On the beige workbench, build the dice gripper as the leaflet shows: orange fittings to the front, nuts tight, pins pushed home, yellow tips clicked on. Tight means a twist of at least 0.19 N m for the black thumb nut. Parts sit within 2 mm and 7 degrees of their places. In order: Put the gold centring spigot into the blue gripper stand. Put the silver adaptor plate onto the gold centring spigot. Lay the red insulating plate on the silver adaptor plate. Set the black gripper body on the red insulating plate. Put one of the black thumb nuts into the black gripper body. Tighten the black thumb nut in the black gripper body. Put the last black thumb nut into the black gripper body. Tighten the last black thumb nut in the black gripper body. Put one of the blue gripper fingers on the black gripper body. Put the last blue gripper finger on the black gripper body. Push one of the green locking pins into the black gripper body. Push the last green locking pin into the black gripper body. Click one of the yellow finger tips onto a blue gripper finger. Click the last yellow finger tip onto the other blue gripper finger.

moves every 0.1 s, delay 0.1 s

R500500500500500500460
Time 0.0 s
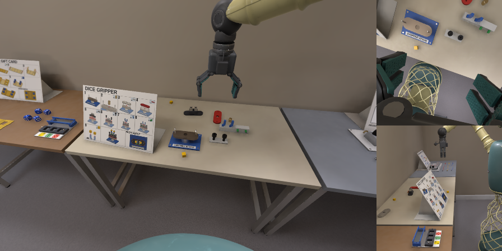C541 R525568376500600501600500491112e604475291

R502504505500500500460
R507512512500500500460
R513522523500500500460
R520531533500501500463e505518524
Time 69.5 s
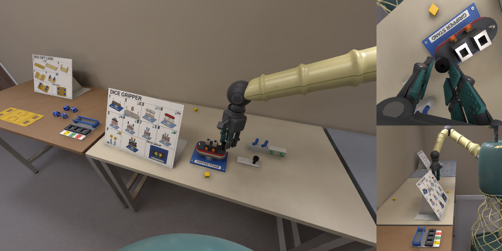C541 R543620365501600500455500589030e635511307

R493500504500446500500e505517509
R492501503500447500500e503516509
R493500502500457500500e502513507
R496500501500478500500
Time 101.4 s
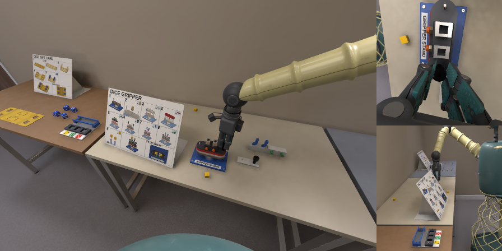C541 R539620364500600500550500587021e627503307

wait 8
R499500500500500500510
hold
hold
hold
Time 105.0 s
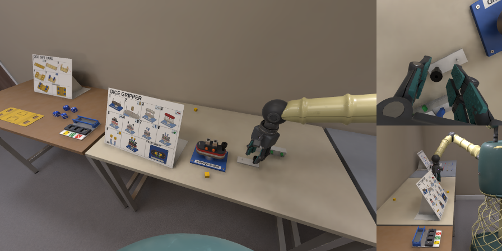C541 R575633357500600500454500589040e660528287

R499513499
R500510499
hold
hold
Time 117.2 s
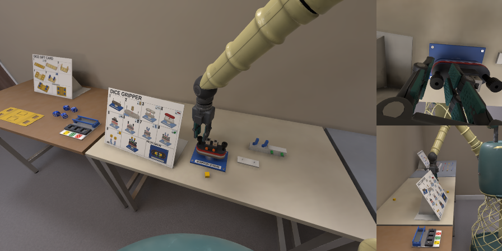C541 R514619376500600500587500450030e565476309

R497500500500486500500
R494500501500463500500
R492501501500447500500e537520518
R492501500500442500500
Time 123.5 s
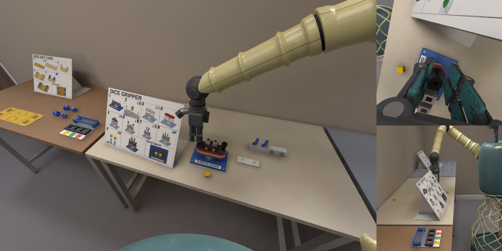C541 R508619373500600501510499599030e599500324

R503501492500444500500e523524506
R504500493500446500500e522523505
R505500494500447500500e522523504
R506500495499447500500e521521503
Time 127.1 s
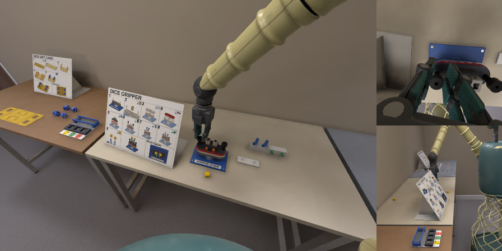C541 R514619376501600501587500450024e567476309

hold
R499500500500490500500
R496500501500468501500
R493501502499449501500e537521518
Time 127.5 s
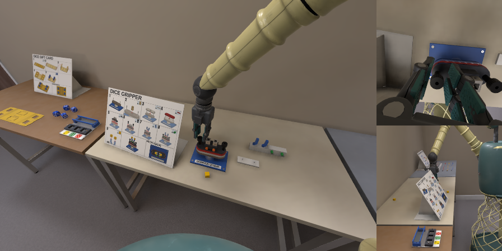C541 R514619376501600501589500455030e568477310

R491501501500442500500e539525520
R491500499500441500500e536526518
R491499496500442500500e533526516
R492500495500442500500e531526515
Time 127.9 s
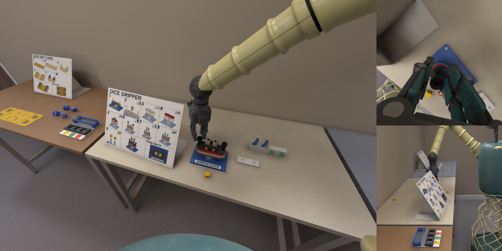C541 R510619376501600500594499535030e584486317

R494501494500442500500e529526514
R496501492500441500500e528526512
R497500491499441501500e527526510
R499500492499442500500e526525509
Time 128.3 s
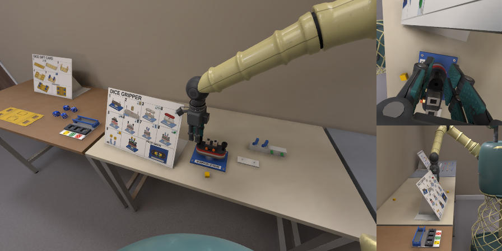C541 R508619373501600501532499595030e597498323

R501500492500443500500e524525508
R503500492500444500500e523523506
R505500493500446500500e522522504
R506500494499447500500e521522504
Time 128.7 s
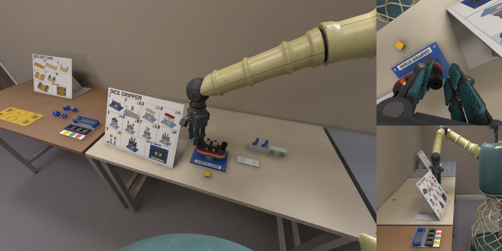C541 R508619369501600501440500580030e610511327

R506500495499448500500e520522503
R506500497500449500500e518520502
R505501498500465500500
R502500499500485500500
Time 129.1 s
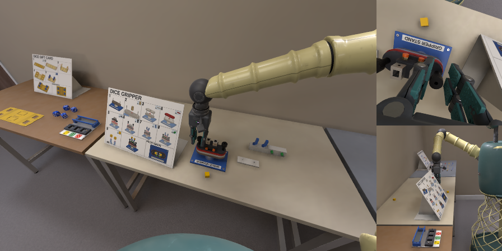C541 R511619368501600501403501523030e616518328

hold
hold
R497500501500522500490
R494500502500544500500e486484499
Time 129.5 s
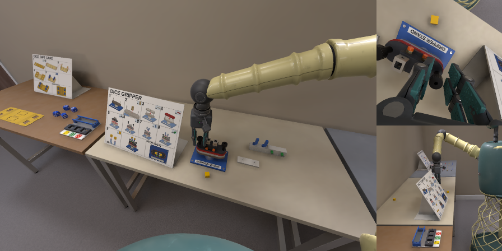C541 R511619368501600501401501514030e616517328

R492499503500552500500e483482499
R493500504500553500500e482480497
R494500506500554500500e479478496
R496500507500555500500e478478495
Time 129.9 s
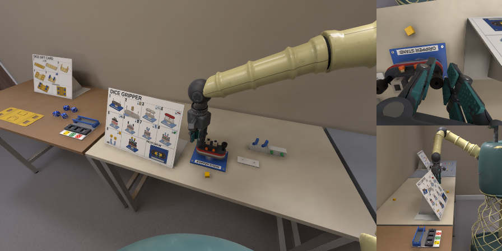C541 R509620369501600500432500573024e610511327

R497500508500556500500e478476493
R499500508501557499500e476475492
R501500508501558499500e474474491
R503500508501558499500e473473489
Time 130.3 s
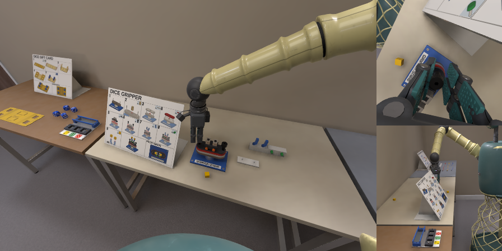C541 R508619372500600500510500599024e600501325

R504499507501558499500e472473488
R506499506500558499500e470473486
R507499505500559499500e467473484
R508499503501559498500e465473483
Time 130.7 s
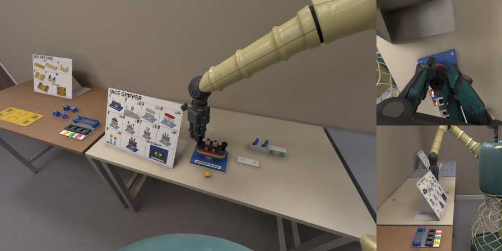C541 R510620376499600500583501555024e589491320

R508499501501558498500
R508499499500558499500
R507499498500547499500
R503499499500524498500e481490492
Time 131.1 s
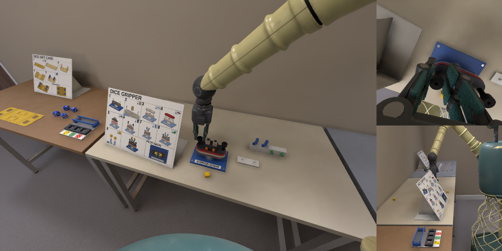C541 R514620376499600500592501461024e571478311

R501499500500507499500
hold
hold
R500500500
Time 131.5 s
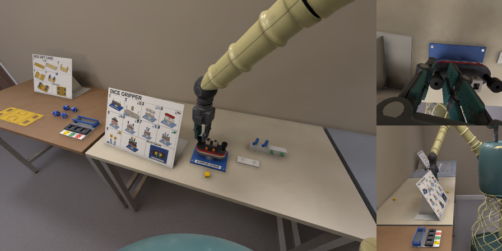C541 R514620376500600500586500449024e570477310

R500500500500500500500
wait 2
R500500500500499500510
R500500500500500500505
hold
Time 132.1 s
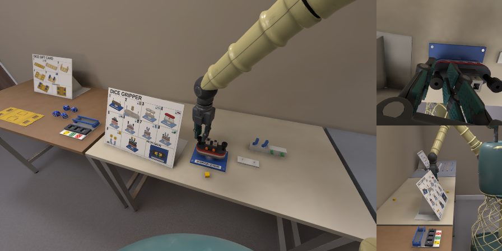C541 R514620376500600500586500449024e570477310

hold
R499499500500491500500
R495499502500469500500
R492500502500450500500e531519516
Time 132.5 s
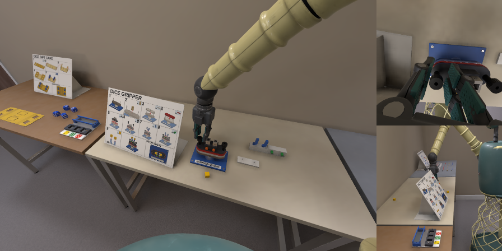C541 R514619376500600500589500453029e571478311

R491501501500443500500e536524518
R491500499500441500500e535526517
R491500497500441500500e533526516
R492500495500442501500e531526515
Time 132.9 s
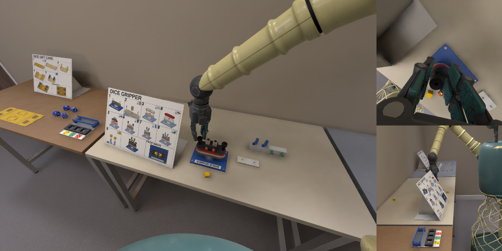C541 R511619376501600500595499533029e585487318

R494500494500442501500e529526513
R495500492500441500500e527526512
R497500491500441500500e525526510
R499500491500442500500e524525509
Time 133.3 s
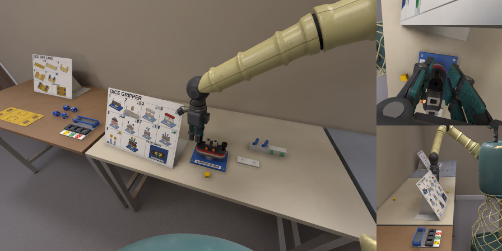C541 R508619373501600500534499594029e597499324

R501501492500443500500e524525507
R503500492499444500500e523524506
R504500493499446500500e521523505
R505500494500447501500e521521503
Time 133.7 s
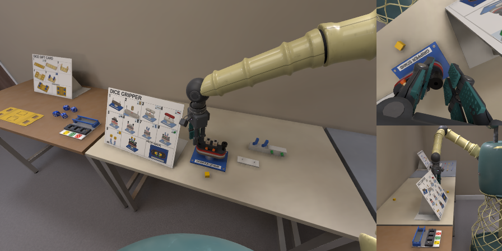C541 R508619370501600501450500587029e607509327

R506501495500448500500e519521503
R507500496500449500500e518520502
R505500498499462500500e513515501
R502500499500483500500
